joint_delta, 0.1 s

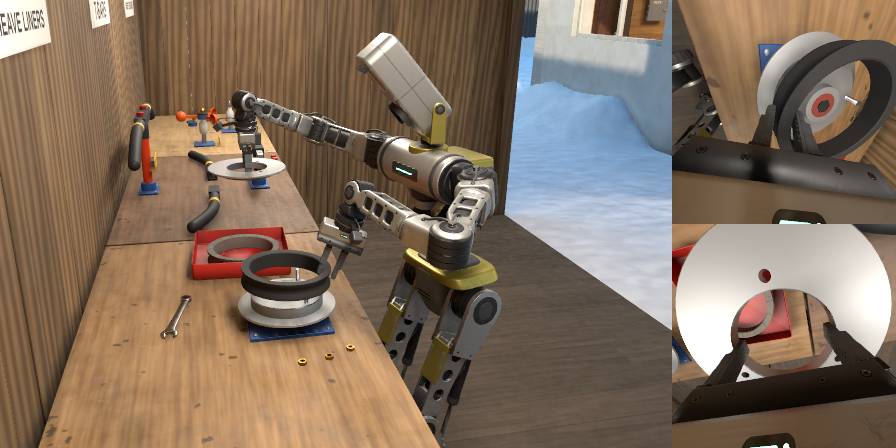R joints 99 81 -74 92 -88 114 28, 376 -480 249, 0 0 -100, -27 -96 0, 104. L joints 80 44 -79 130 -111 86 -34, 387 96 131, 32 -17 -93, 82 -44 36, 25. Torso joints 421. Base. Camera 1026 1362 753, -44 -84 -33, -89 46 0

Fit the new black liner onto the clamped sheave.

R503499503501501505502506 L488504493498490491497476 B500500500
